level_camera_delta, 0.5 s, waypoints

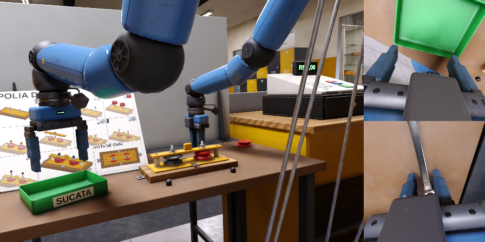R 51 222 1032, 0 100 0, -55 0 84, 32. L -278 143 585, 0 100 0, 68 0 73, 94. Base. Camera 245, -1 12 99, 100 5 0

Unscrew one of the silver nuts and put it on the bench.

R500463457500584500493 L500500500 B500500500
